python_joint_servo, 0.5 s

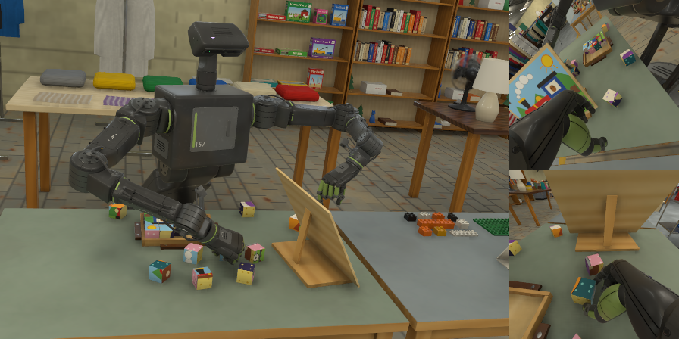R joints 69 49 -87 92 124 -54 -24, 414 -108 25, -50 29 -82, 51 86 0, 23, tips 15 20 124, 16 72 125, 6 44 73, -10 40 65, -21 39 58. L joints 81 78 -84 108 122 -74 -70, 366 294 104, -1 0 -100, 9 100 0, 34, tips 15 -13 124, 15 -80 125, 6 -44 74, -10 -40 66, -21 -39 59. Torso joints 323. Base. Camera 1544 -841 742, -77 54 -33, 54 83 11
right.servo_j([1.212, 0.857, -1.522, 1.607, 2.159, -0.944, -0.419])
right.gripper.move(0.023)
right.move_thumb(0.015, 0.020, 0.124)
right.move_index(0.016, 0.072, 0.125)
right.move_middle(0.006, 0.044, 0.073)
right.move_ring(-0.010, 0.040, 0.065)
right.move_little(-0.021, 0.039, 0.058)
left.servo_j([1.422, 1.357, -1.467, 1.881, 2.133, -1.293, -1.228])
left.gripper.move(0.034)
left.move_thumb(0.015, -0.013, 0.124)
left.move_index(0.015, -0.080, 0.125)
left.move_middle(0.006, -0.044, 0.074)
left.move_ring(-0.010, -0.040, 0.066)
left.move_little(-0.021, -0.039, 0.059)
torso.move(0.323)
base.move(0.000, 0.000, 0.000)

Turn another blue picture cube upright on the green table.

right.servo_j([1.451, 0.930, -1.731, 2.023, 1.469, -0.727, 0.086])
right.gripper.move(0.008)
right.move_thumb(0.015, 0.024, 0.125)
right.move_index(0.015, 0.069, 0.125)
right.move_middle(0.006, 0.044, 0.071)
right.move_ring(-0.009, 0.040, 0.063)
right.move_little(-0.021, 0.039, 0.057)
left.servo_j([1.416, 1.356, -1.470, 1.880, 2.130, -1.287, -1.233])
left.move_thumb(0.015, -0.012, 0.124)
left.move_little(-0.021, -0.039, 0.058)
torso.move(0.326)
